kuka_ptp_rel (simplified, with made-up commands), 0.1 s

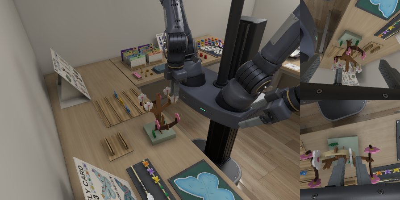R joints -38 26 7 111 -20 59 70, 326 8 255, 0 0 -100, 22 98 0, 19. L joints -8 -6 -52 112 18 80 -125, 283 329 313, 18 -66 -73, 97 26 0, 110. Torso joints 579. Base. Camera 816 547 731, -45 -68 -58, -82 57 -4

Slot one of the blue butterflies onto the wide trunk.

R: PTP_REL {A1 0.88, A2 -1.83, A3 -0.96, A4 0.02, A5 0.32, A6 1.20, A7 0.65}
